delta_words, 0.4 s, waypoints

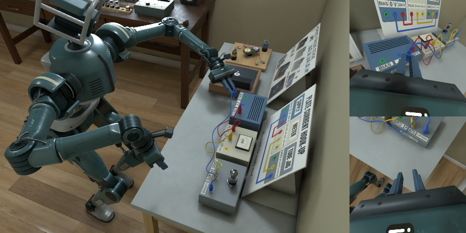R -54 792 607, 37 92 13, 34 0 -94, 26. L 244 834 1027, 44 42 -79, -88 0 -48, 11. Base. Camera 964, -1 69 72, 100 2 0

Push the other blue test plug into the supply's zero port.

R down 1 tipaway 0 L right 29 down 9 near 13 tipaway 0 close 11 B499500500
